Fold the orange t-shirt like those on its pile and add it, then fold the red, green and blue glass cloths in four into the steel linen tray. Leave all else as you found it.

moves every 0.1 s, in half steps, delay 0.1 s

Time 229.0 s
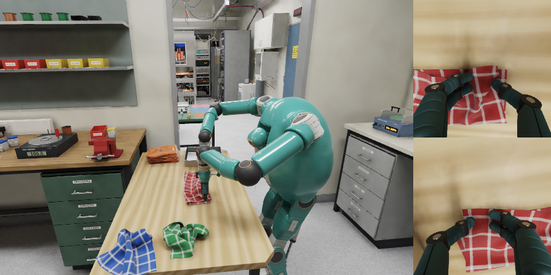C519 R495666560500600498498498400023t500480645i512520646m488520646e513582630 L494664502500600503504503400032t500525645i512476647m488476647e535601439

R500502502t500513496i500490497m500490497 Lt500486496i500511497m500511497
Rt500513495i500489497m500489497 Lt500487496i500511497m500510497
Rt500511495i500490497m500490497 Lm500508498
Rt500507497m500492498 Lt500497500i500504500m500504500
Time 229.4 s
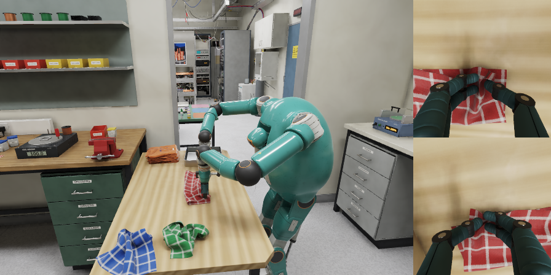C519 R495666560500600498498498400000t500494640i512509643m488509644e513582630 L494664502500600503504503400006t500510641i512488644m488487643e535601439

Rt500503500i500496499m500496499 Lt500501502i500500501m500501501
Rt500504500m500495499 Lt500503502
R500502500t500507498i500494499m500493498 Lt500502502m500499502
Rt500511495i500491497m500489496 Li500500501m500500501
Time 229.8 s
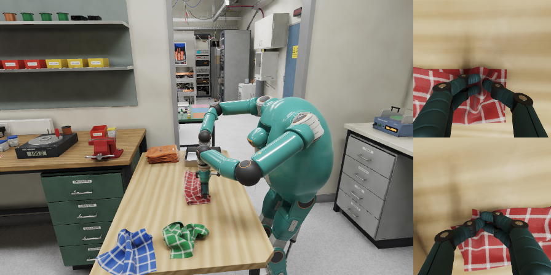C519 R495666561500600498497498400000t500496641i512506643m488508644e513582630 L494664502500600503504503400004t500510642i512489644m488489644e535601439

Rt500519489i500485493m500482492 Lt500496499i500503500m500503499
Rt500520487i500485492m500480490 Lt500493497i500506499m500506498
R500502500 Lt500486494i500511496m500511496
Rt500519488i500486493m500480490 Lt500484491i500514494m500514494
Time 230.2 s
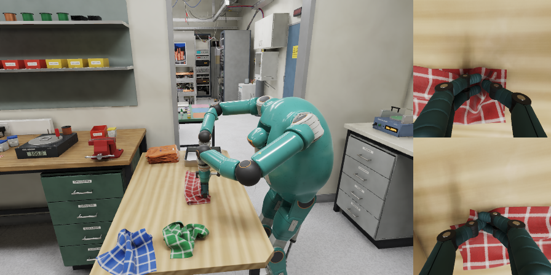C519 R495666560500600498497498400000t500499640i512502642m488505644e513582630 L494664502500600503504503400000t500507642i512492644m488492644e535601439

Lt500479488i500517492m500518492
Ri500485493 Lt500479487i500518491m500518491
Rt500519488 Lt500479487i500518491m500518491
Ri500485492 Li500519491m500519491
Rm500481489 Lt500479487
Ri500484492 Lt500478486
Rt500520487 Li500519490m500519490
R498500500 L498498500
R494494499500498500500m500480489 L496492500498498500500
R490484501500496500500e496484498 L494484499
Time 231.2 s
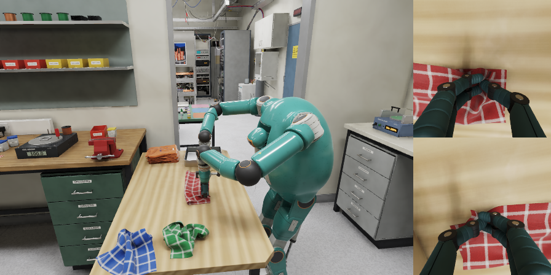C519 R495666560500600498498498400000t500500641i512502643m488505645e513582630 L494664502500600503504503400000t500505642i512494644m488494644e535601439

R486474500502496500500 L492476499498498502500
R484468500502494500500i500483491 L490472497498498502500
R484468500502494500500 L490472497498496500500
R484468500502494500500 L490472497
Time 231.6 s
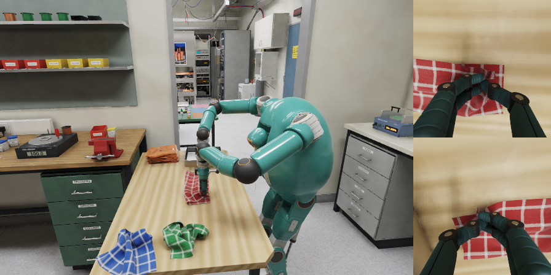C519 R492661561500600499501499400000t500500641i512501643m488505645e512579629 L493659502499600501506501400000t500505642i512494644m488494644e534599439

R486472500502496500500 L490476499498498500500
R490480501502496500500 L492482497
R494490499
R498496500
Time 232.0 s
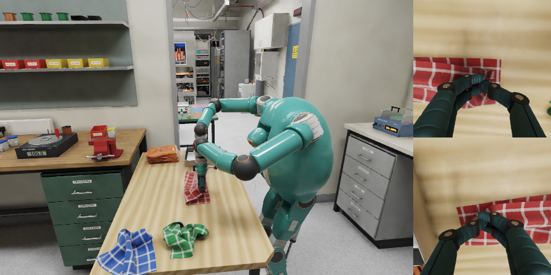C519 R489655561500600500504500400000t500500641i512501643m488505645e512576629 L491654501500600500508500400000t500505642i512494644m488494644e533596440

hold
L500500500
hold
R494496499 L496494500
R480480500 L484480496
